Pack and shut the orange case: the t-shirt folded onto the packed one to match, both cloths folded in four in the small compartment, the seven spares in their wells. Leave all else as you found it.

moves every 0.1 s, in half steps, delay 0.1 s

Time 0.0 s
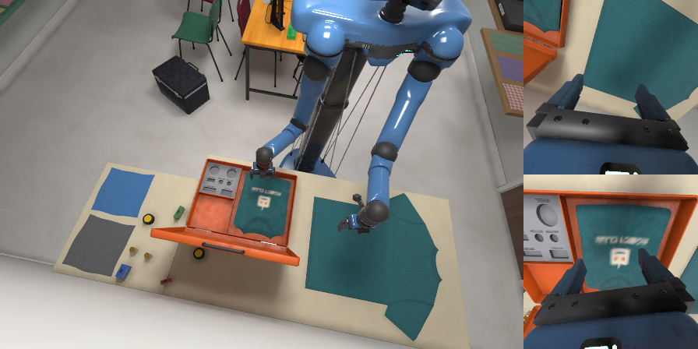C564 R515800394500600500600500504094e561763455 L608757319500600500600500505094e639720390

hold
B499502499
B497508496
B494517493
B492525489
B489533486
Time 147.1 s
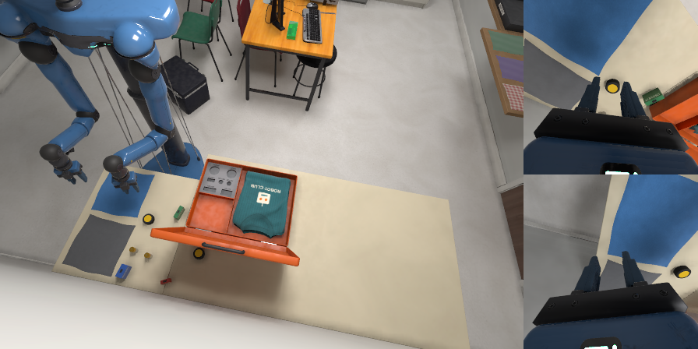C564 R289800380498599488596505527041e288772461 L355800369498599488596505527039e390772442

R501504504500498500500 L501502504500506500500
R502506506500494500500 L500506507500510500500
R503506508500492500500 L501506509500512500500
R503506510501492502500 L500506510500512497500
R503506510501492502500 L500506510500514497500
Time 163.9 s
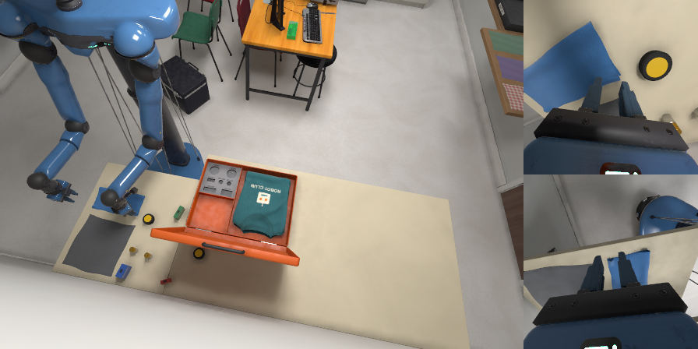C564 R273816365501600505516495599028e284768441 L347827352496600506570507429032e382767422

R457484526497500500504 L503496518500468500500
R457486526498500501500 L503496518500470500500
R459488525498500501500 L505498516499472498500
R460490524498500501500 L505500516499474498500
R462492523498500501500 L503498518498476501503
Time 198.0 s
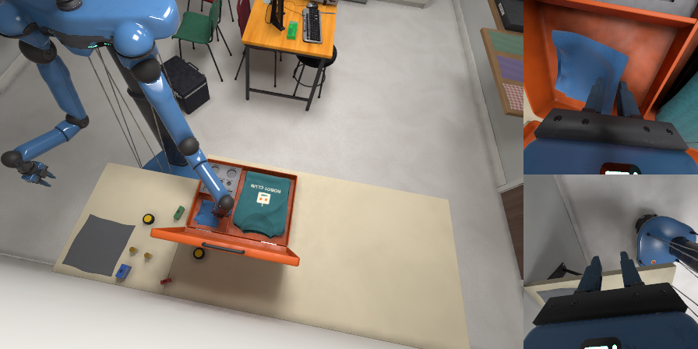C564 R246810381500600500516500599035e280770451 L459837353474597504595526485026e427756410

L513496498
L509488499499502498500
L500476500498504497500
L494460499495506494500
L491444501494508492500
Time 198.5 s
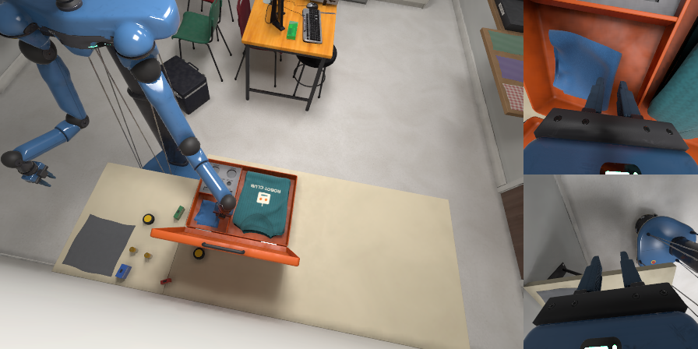C564 R246810381500600500516500599035e280770451 L462834352476597504595524483026e428755410

L490436503493510490503
L490432500493512490500
L492440499494512492500
L493456500495508494500
L496472501496504495500
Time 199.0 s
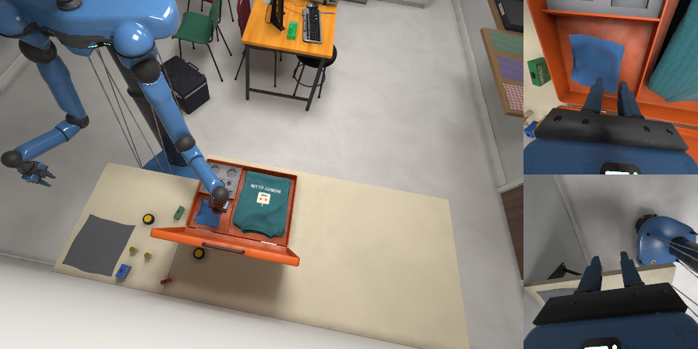C564 R245810382500600500516500599035e280770451 L459816352486599499595514472029e420762417

hold
hold
hold
hold
hold
hold
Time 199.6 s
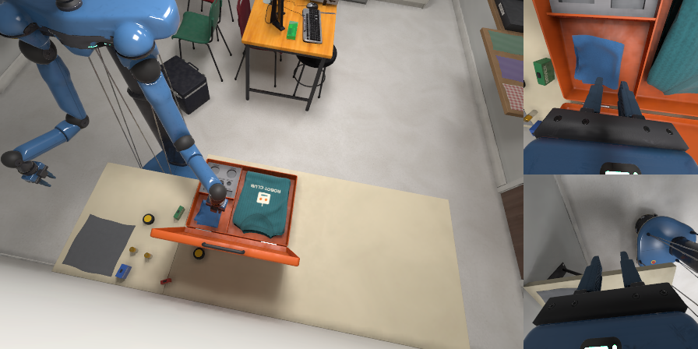C564 R246810381500600500516500599035e280770451 L459814352487599498595512471029e419762418

R503502498 L488496501497504500500
R508502494 L480494502496510498500
R511504492 L475494506498510497500
R511504492 L474494504498510497500
R511504492 L472494503498510497500
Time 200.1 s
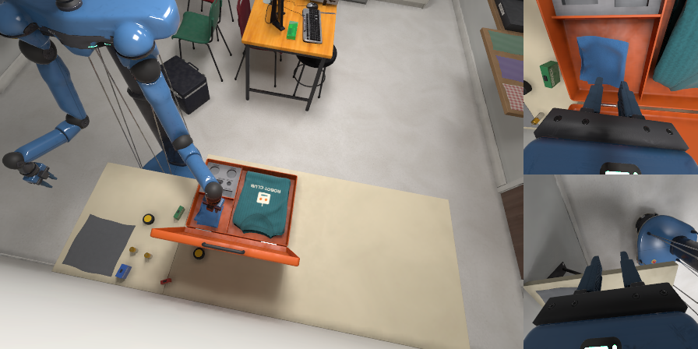C564 R248811380500600500516500599035e280770451 L454813353489599496593509464029e416764421

R512504489 L471494504498512497503
R513504488500502500500 L468494506495512496500
R515506489 L465492506495514496500
R515506489 L462492505495516496500
R516506488497500500500 L458492506496516495500
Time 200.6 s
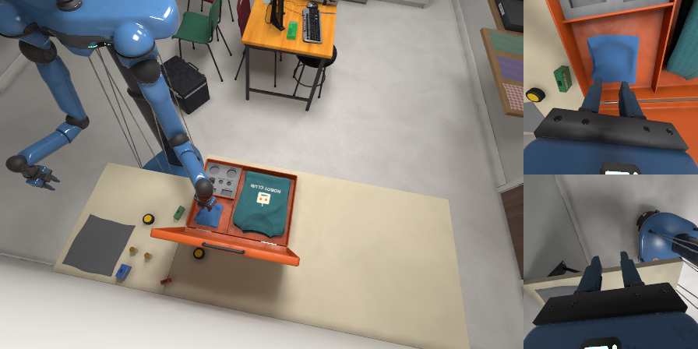C564 R251813377500600500517500599035e280770449 L444811354492599494587504452032e410768426

R519506486 L455494506495516494500
R521508485 L450494506494518495500
R521508482500502500500 L446494507494520495500
R521508482 L443494507494522495500
R523508481 L440496506494522495500
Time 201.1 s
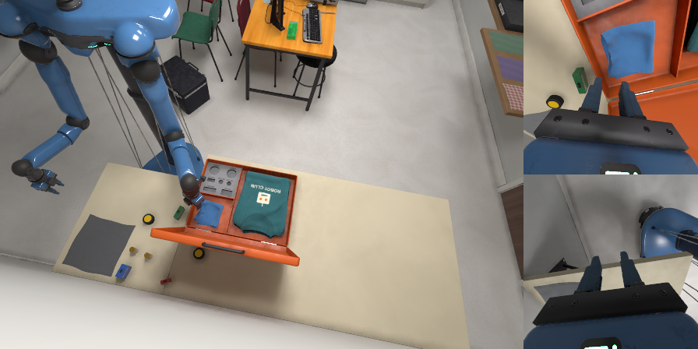C564 R257815372500600499517501598035e281770448 L430809356497599489577496437032e402770434

R525510480 L437498509495524494500
R525510480 L430500509498526497500
R527510480497502500500 L425502505500528497500
R528510477 L422502502500528497500
R528512477 L418502500502528499503
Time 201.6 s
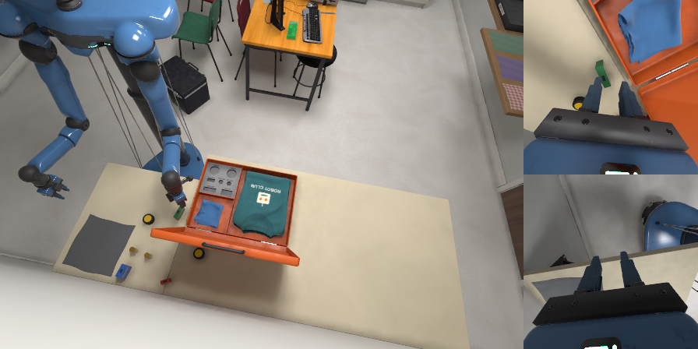C564 R265818366500600498518502598035e283769445 L410809357498599488559491419032e397772440

R530510476 L415502495503530498500
R531512478 L415502492502530496500
R528512477 L416504490500530497500
R527510476498502501500 L417504488502530499500
R528510477 L421504486502528499500
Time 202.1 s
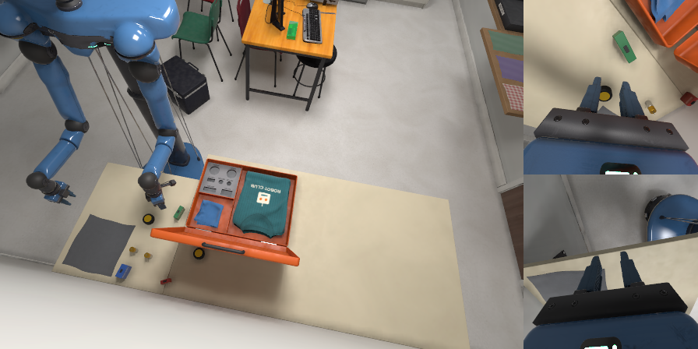C564 R273821360499600498519502598035e284768440 L387810355499600490533491406035e394771438

R527510480 L425504482502528499500
R527510480499500498500 L431506483502528499500
R525510480 L435506483500526497500
R523508481 L443508482502522499500
R523508481500502500500 L448512479502520499500
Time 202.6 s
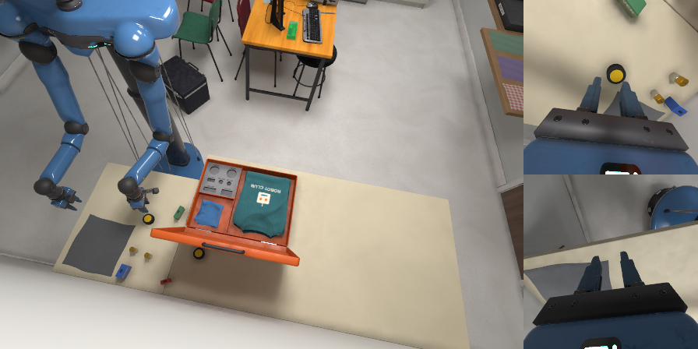C564 R280824354500600498519502598035e286766435 L368812350499600492508492401035e389770430

R523508484 L452518478502516499500
R521508485 L455522476503514500500
R518506484497500500500 L460524475503514500500
R517506485 L462526475502514499500
R516506488 L465526476502514499500
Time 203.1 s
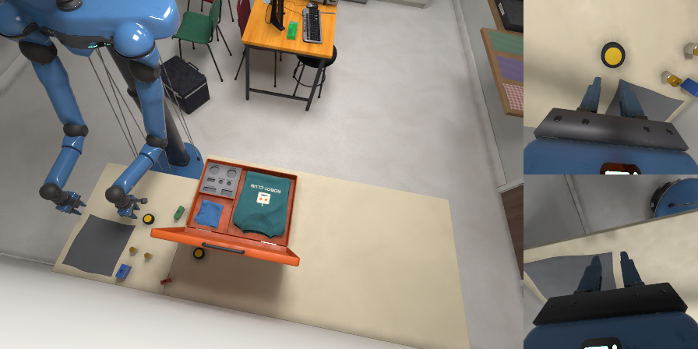C564 R285826350500600497520503598035e287765432 L357818344499600495495495400035e385767423

R516504488500502500500 L468524476500512500500
R515504489 L474524477500510500500
R513504491 L476524478502510499500
R511504492 L478522479502508499500
R510504490 L479520481500508500500
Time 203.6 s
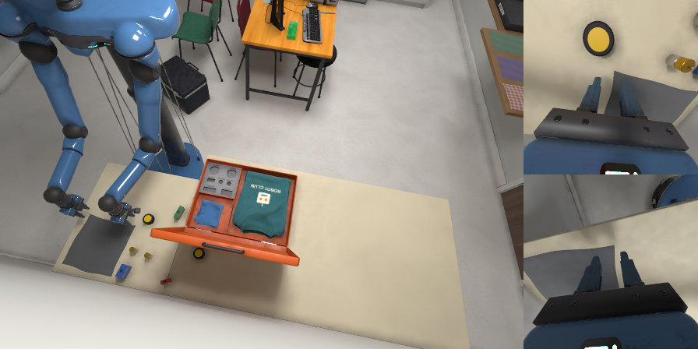C564 R289828347499600497521503598035e288763429 L349825338500600496484496401035e380763415

R510504493 L481518481500508500500
R508502494 L483516483501506502500
R505502496 L490510490500504500500
hold
hold
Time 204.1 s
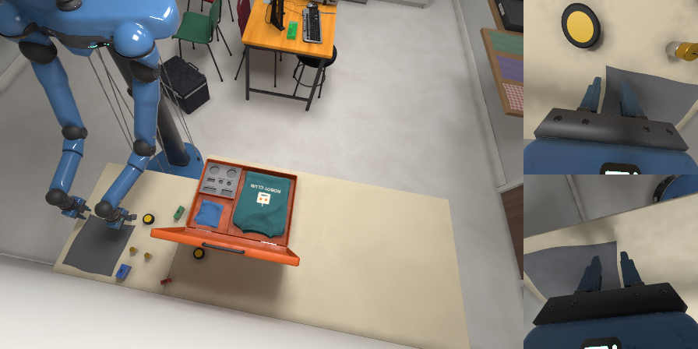C564 R291829345500600497521503598035e289762427 L345829333500600497479497402035e376759408

hold
R501498502
R500500500 L500500500
R500508500 L500508500
R500516500 L500516500
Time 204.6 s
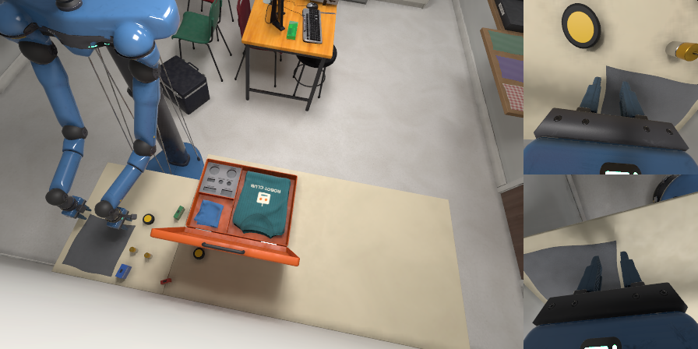C564 R291830345500600497521503598035e289762427 L345830334500600497479497402035e376759408

R500524500 L500524500
R500530500 L500530497
R499532498 L500534497
R499532498 L502532499
R498528501 L500526500
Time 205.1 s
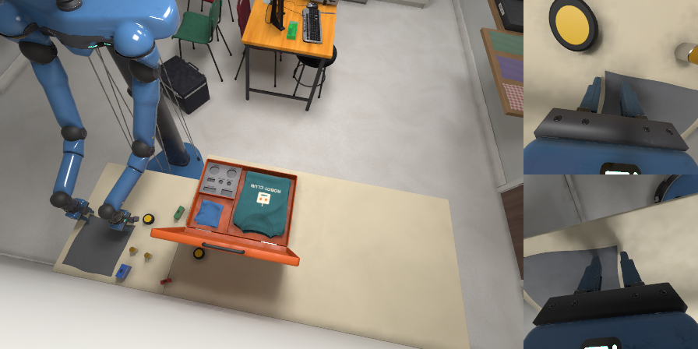C564 R291838345500600497521503598035e289761425 L345838333500600497479497402035e375758406

R500520503 L500518500
L500508500
hold
hold
R500500500
hold
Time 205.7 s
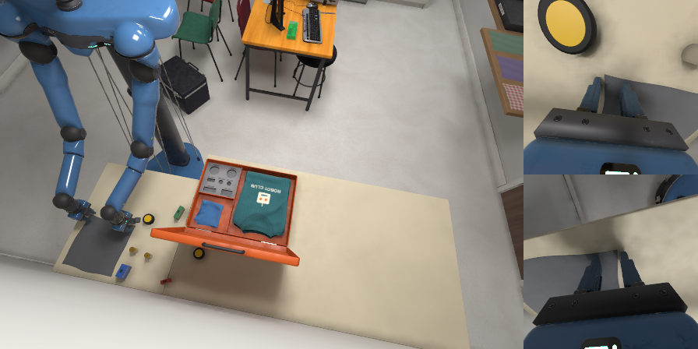C564 R291841345500600497521503598035e289761424 L345841333500600497479497402035e375757405

hold
R500502500 L500502500
L500506500
R500502500 L500506500
R500502500 L500504500
R500504500 L501506502
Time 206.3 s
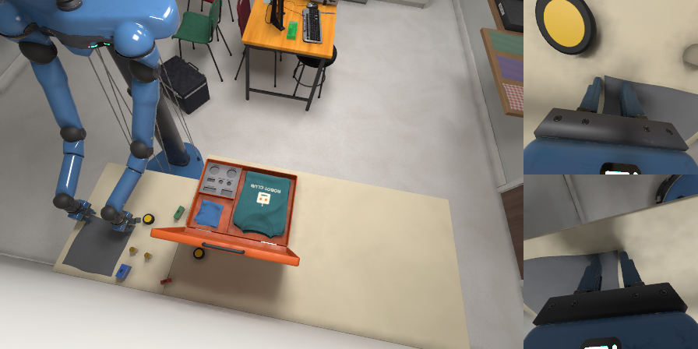C564 R291841345500600497521503598035e289760424 L345842333500600497479497402035e375757404

R500504500
R500506500
R502506499500500500496 L500508500501500502497
R500508497
R499508496500500500493 L499506498500500500493
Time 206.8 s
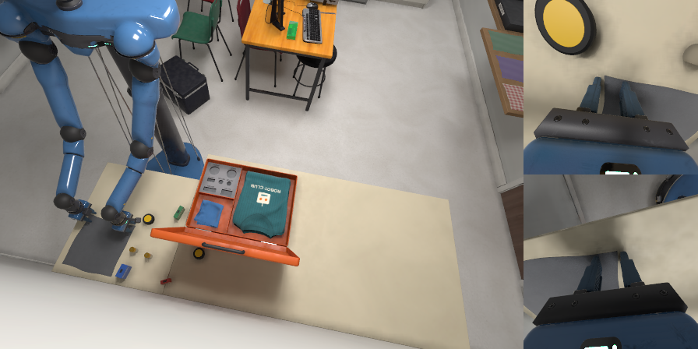C564 R291842345499600497521503598036e289760423 L345842333499600497479497402035e375756404

hold
R498508494 L499506496502500499496
R499508496500500500495 L499508496
R499508496500500500490 L500508497500500500495
R499508498 L500506497
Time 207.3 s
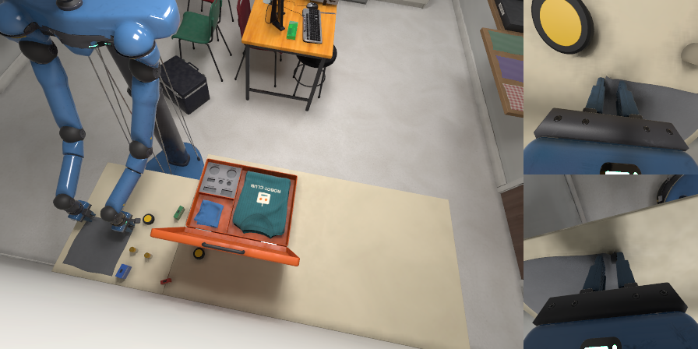C564 R290842344499600496521504598018e289759422 L345842332500600496479496402020e374756403

R499508498502500499497 L502506499503500500497
R499506498 L500506497
R499506498500500500497 L500508497502500499497
L500508497
R499506498502500499494 L500506497500500500493
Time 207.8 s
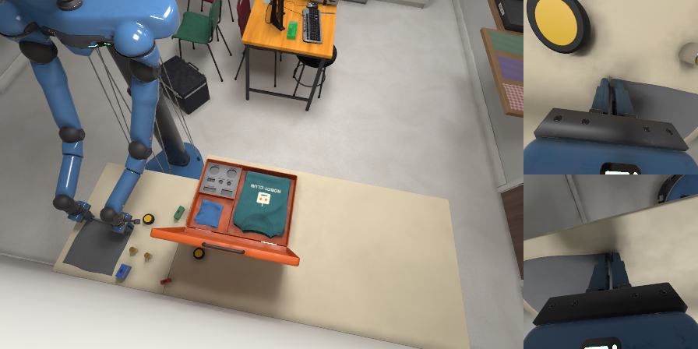C564 R290842343499600496521504598012e289759422 L345842331500600497479497402013e374755402

R497506492502500499494 L500506493500500500493
R497506490 L499506491
L500506493500500500495
hold
hold
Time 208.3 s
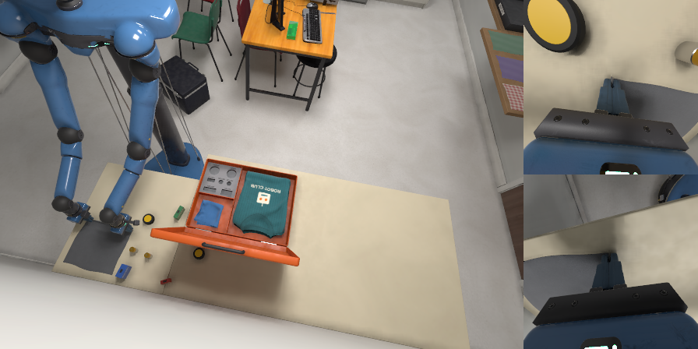C564 R290842342500600496521504598004e289758419 L345842330500600496479496402004e373753400

hold
hold
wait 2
R499504506 L502504506
R499500513 L502500513
R501494519 L502496520
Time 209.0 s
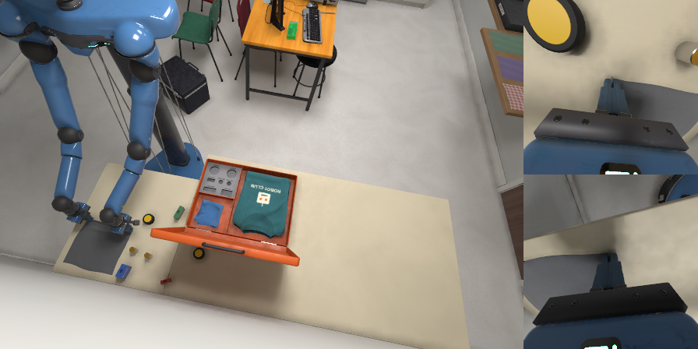C564 R290842342500600496521504598003e289759421 L345841330499600496479496402002e374755402

R502490520 L504492522
R504492522 L505490524
R503494525 L504492526
R504498529 L505498531
R504500532 L505500534
